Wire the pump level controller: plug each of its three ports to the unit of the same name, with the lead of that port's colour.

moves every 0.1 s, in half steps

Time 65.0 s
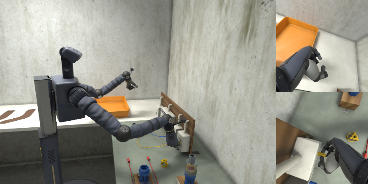C516 R571671530533570563508564424003t516534606i518559609m506545563r490543556l478542551e483625480 L499618703573566519554462424013t518473607i517433608m506456574r490460566l479461560e412622663

Rt500496500i499504499
Rt500493500i498508499m500499505r500498504l500498504
Rt501496500i499506500m500498507r500499503l500499503
Rm500499509r500498507l501498506
Rm500500506r500499504l501499503
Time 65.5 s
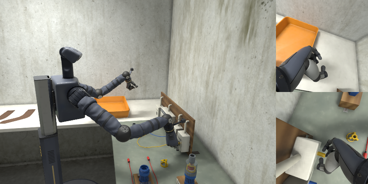C516 R571672530533570563508564424013t517527606i517567608m506543570r490542560l478540554e482625480 L498618703573566519554462424013t518473607i517433608m506456574r490460566l479461560e412622663

Rm500501504r500500504l500500503
Rr500500502l500500502
R502500501i500499500r500500502
Rm500500501r500500502
R502500501r500500502l501500501
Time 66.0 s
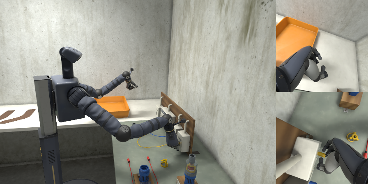C516 R571672530533570563508564424013t517527606i517567608m506544574r490541565l478540558e483625480 L498618703573566519554462424013t518473607i517433608m506456574r490460566l479461560e412622663

Rr500499501
Rr500499501l500500501
R500498500
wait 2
R500500500
R495494497e499492487
R485484490
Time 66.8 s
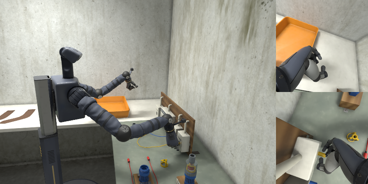C516 R571671530533570563508564424013t517527606i517566608m506543574r490540566l478540559e483625479 L498618703573566519554462424013t518473607i517433608m506456574r490460566l479461560e412622663

R471470490503494499500
R454460496506486499500
R443462513510474499500
R436476539514460500500
R435488558517450499500
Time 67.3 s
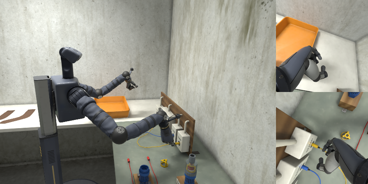C516 R558663533522565572522569431013t517527606i517566608m506543574r490540566l478540559e478622468 L498618703573566519554462424013t518473607i517433608m506456574r490460566l479461560e412622663

R434492564519446500500
R433492559521446497500
R432490549522446493500
R430490533520450487500
R429490520524452482500
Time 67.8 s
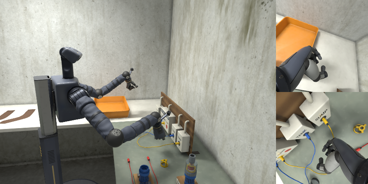C516 R539660548486551585553576463013t517527606i517566608m506543574r490540566l478540559e472623462 L498618703573566519554462424013t518473607i517433608m506456574r490460566l479461560e412622663

R427494505524454478500e460478445
R427496490525456473500
R433500478520464473500
R444506468515474474500e461444446
R453510462510480473500e467434452
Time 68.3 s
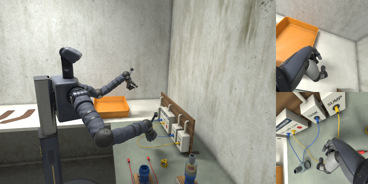C516 R520659545466541585576565499013t517527606i517566608m506543574r490540566l478540559e461613447 L498618703573566519554462424013t518473607i517433608m506456574r490460566l479461560e412622663

R459512461509482475500e470436459
R462514463505486477500e472454470
R467516464504490479500e459492475
R469516463503492481500e438534478
R470516459500494481500
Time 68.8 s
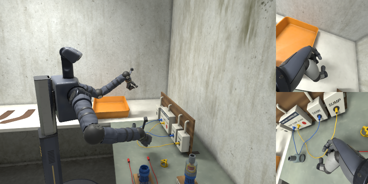C516 R511663535465544583588547512013t517527606i517566608m506543574r490540566l478540559e450607439 L498618703573566519554462424013t518473607i517433608m506456574r490460566l479461560e412622663

R468516455500492478500
R455524437497492472500e386564487
R442532414493492464500
R436536400485492461500e346554504
R438536402482494462500e346564530
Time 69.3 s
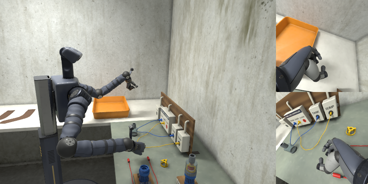C516 R498670516474558578596521516013t517527606i517566608m506543574r490540566l478540559e418621436 L498618703573566519554462424013t518473607i517433608m506456574r490460566l479461560e412622663

R445534416483496467500e365562545
R454530431487496472500e393552549
R467522452490496479500e428538544
R480514468494498487500e457524532
R491508485 L500500500
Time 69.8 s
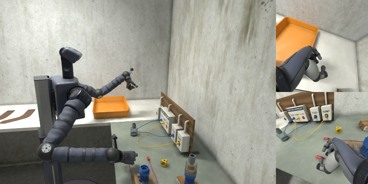C516 R488677499488570570599500517013t517527606i517566608m506543574r490540566l478540559e392633448 L498618703573566519554462424013t518473607i517433608m506456574r490460566l479461560e412622663

R496504495498498499500
R500500500
hold
hold
hold
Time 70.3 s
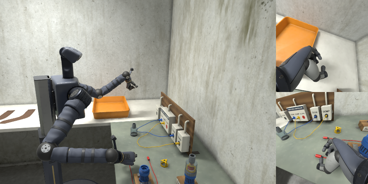C516 R488677498487571569598500518013t517527606i517566608m506543574r490540566l478540559e392633448 L498618703573566519554462424013t518473607i517433608m506456574r490460566l479461560e412622663

R501504506497502501500
R503508509494502498500
R503514514488500497500
R504518519482500495500
R503522524481500497500
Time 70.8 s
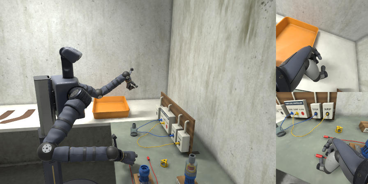C516 R488681501490578562599500517013t517527606i517566608m506543574r490540566l478540559e393633447 L498618703573566519554462424013t518473607i517433608m507456574r490460566l479461560e412622663

R505522522481500497500
R503524517485500497500
R502526511491500499500
R501526506496500499500
R500522500
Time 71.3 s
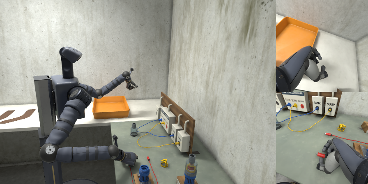C516 R489688504490584554598500517013t517527606i517566608m506543574r490540566l478540559e396634447 L498618703573566519554462424013t518473607i517433608m506456574r490460566l479461560e412622663

R498514499
R500504500
hold
Rt500504500i500496500
Ri501495500
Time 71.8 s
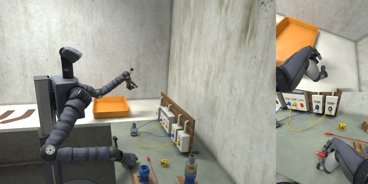C516 R489689504491584554599500517010t517529606i517565608m506543574r490540566l478540559e396635448 L498618703573566519554462424013t518473607i517433608m506456574r490460566l479461560e412622663

Rt501504500i501495500
Ri501495500
Rt500502500i500495500
Rt500502500i500495500
Ri500499499
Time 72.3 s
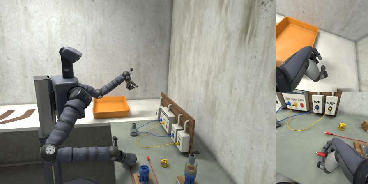C516 R489689504491584554598500517004t518532606i518558608m506543574r490540566l478540559e396635448 L498618703573566519554462424013t518473607i517433608m506456574r490460566l479461560e412622663

Rt500504498i501495497m500500499r500500499
Rt501509496i502490495m500500497r500500497l501500498
hold
Rm500500497r500500497l501501497
Rm500500497r500500497
Rm500500497r500500497l500500498
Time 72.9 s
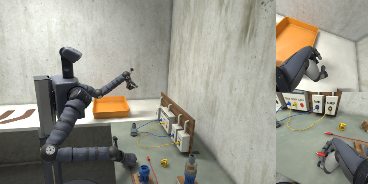C516 R489689504490584554598500517002t518534606i519557608m506544570r490540562l479540556e396635448 L498618703573566519554462424013t518473607i517433608m506456574r490460566l479461560e412622663

Rt501508496m500500497r500500497l500500498
Rt500505498i501494497m500500497r500500497l500500498
R500498500t500506497i501493496m500500497l500501498
R498486499t501509496i502490495m500500497r500501497l500501498
R498468496l500501498
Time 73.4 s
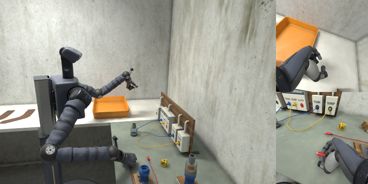C516 R489688504490584554598500517002t518534606i519557608m506544565r490540558l478541553e396635448 L498618703573566519554462424013t518473607i517433608m506456574r490460566l479461560e412622663

R494446484502502501500t501509495m500501498l500501498e483484493
R488428471503504499500r500501499e466496508
R478416450504508501500e445516533
R471410431506510502500t501511495i501488493r499502499e443534554
R471408421509512501500t502513493i502486491e460532550
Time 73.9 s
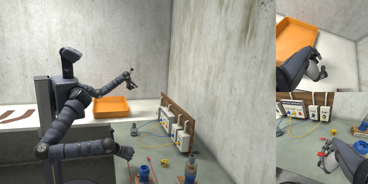C516 R485669494493582556599500512002t517534606i520557608m506545563r490542556l478542551e385636453 L498618703573566519554462424013t518473607i517433608m506456574r490460566l479461560e412622663

R476408417511514502500t502515492i502484490e479520532
R491406420511518502500t503517490i503483488e497500501
R509402425512520501500t503519489i504481487e518500488
R530400436512524496500t503520488i504481486e538508487
R549400448512528489500e548506481
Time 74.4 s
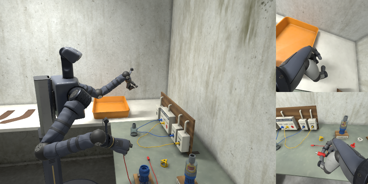C516 R485643474505576564600499494001t518534606i519556608m506545563r490543556l478542551e386639455 L498618703573566519554462424013t518473607i517433608m506456574r490460566l479461560e412622663

R566406462509530482500
R579414475507532476500
R588424491502534465500
R592434503497534457500
R594442514492534454500
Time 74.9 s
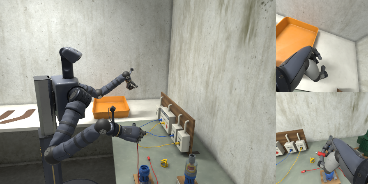C516 R507621468542567561590475466001t518535606i519556608m506545563r490543556l478542551e400642452 L498618703573566519554462424013t518473607i517433608m506456574r490460566l479461560e412623663

R596444525490532453500
R594442543488528456500
R586442562490522465500e606542543
R570442582498514482500
R551446596506508499500
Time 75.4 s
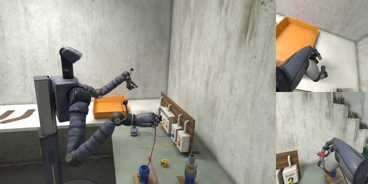C516 R532605480573553544568446451001t518535606i519556608m506545563r490543556l478542551e424651460 L498618703573566519554463424013t518473607i517433608m506456574r490460566l479461560e412623663

R526456594513502513500
R507468584519498522500
R497480563517496521500
R495490540512496515500
R497496519
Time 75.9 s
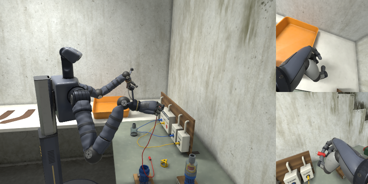C516 R535598499565556551575463445001t518535606i519557608m506545563r490543556l478542551e445645461 L498618703573566519554462424013t518473607i517433608m506456574r490460566l479461560e412623663

Rt502516491i503484489m500501499
Rt502511495i502488493m500501498r500501499l500500499
R500500500t501508496i501490494
hold
Rm500500501
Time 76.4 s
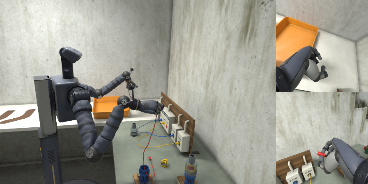C516 R534597500564557552576464445002t518534606i518557608m506546561r490544555l478542550e446645461 L498618703573566519554462424013t518473607i517433608m506456574r490460566l479461560e412623663

hold
hold
hold
hold
R499484502
R499466504497498498500
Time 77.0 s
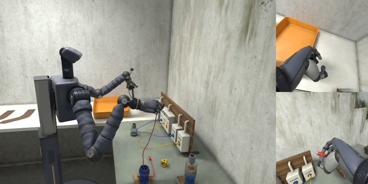C516 R534595500564556552576464446002t518534606i518557608m506546562r490544555l478542550e447644460 L498618703573566519554462424013t518473607i517433608m506456574r490460566l479461560e412623663

R499442509492498497500
R495426518493498500500
R487424549503492507500e566408469
R476436580513488516500t501510495i502489493r500500501l501500501
R469466597526486527500
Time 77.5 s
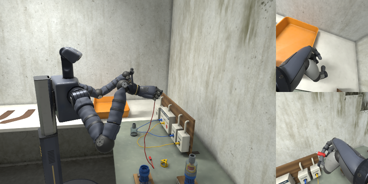C516 R531578513557559557581471450002t518534606i518557608m506546562r490543556l478542551e462625454 L498618703573566519554463424013t518473607i517433608m506456574r490460566l479461560e412623663

R466498602536486533500t501512494i503487492
R466522607540488538500t501514493i503485491
R467536608538490540500t502516491i504484489
R471546610534492539500t503518490i504482488
R472552611530494539500t503520488i504481486
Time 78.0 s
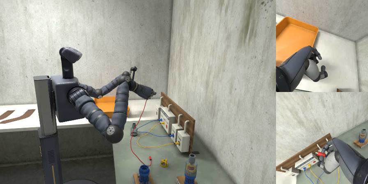C516 R522586542532551580587516454002t518534606i519556608m506546562r490543556l478542551e473614457 L498618703573566519554463424013t518473607i517433608m506456574r490460566l479461560e412623663

R478560610521500533500
R484568607515504529500t502518490i504482488r500500499
R492576603510508528500t502516492i503484490
R499584595507512529500t502511495i503488493m500500499l500500499
R508592587503516528500t502508496i502490494
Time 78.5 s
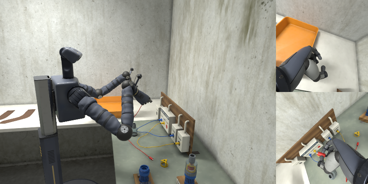C516 R519604567525549584577542452002t518534606i518557608m506546562r490543556l478542551e484624480 L498618703573566519554462424013t518473607i517433608m506456574r490460566l479461560e412622663

R516598578501520527500t501508496
R522602568498524528500t501511495i503488493m500500501
R529606558498526528500t501513493i503486491
R537608549497528527500t502515492i504484490l500500501e490532558
R543610540497528527500t502517490i504483488e489524553
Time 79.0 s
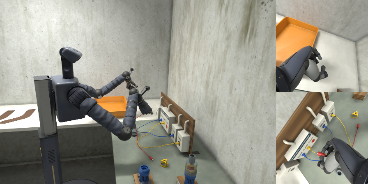C516 R528635586530557576549560436002t518534606i519556608m506546563r490543555l478542551e483635500 L498618703573566519554462424013t518473607i517433608m506456574r490460566l479461560e412623663

R546608533495528526500t502519489i504481487e490522551
R548610525494528527500t503520488i505481486e490518551
R554610519495528526500e492512552
R558606514495528526500e495506552
R558588510497522519500e501496549
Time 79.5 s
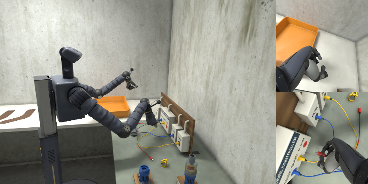C516 R542664591533568566516564425002t518535606i519556607m506546563r490543555l478542551e481639514 L498618703573566519554462424013t518473607i517433608m506456574r490460566l479461560e412622663

R558564510497514512500
R551540507498508506500
R537520505501504503500
R521506502
Rt502519489i504481488
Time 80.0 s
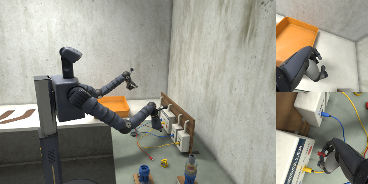C516 R551672593533570563509564424002t518535606i519556608m506546563r490543555l478542551e482636522 L498618703573566519554462424013t518473607i517433608m506456574r490460566l479461560e412622663

Rt501515492i503485491m500500499l501500499
Rt501510495i502489494r500501499
R501498498i502489495r500500499
R510498499
R518498502t501510495i502489494m500500501r500500501
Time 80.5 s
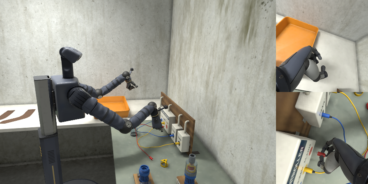C516 R553672592533570563509564424002t518534606i519557609m506546562r490543555l478542550e482635522 L498618703573566519554462424013t518473607i517433608m506456574r490460566l479461560e412622663

R519500503
R519500503
R515498503
R511498502
R511498502
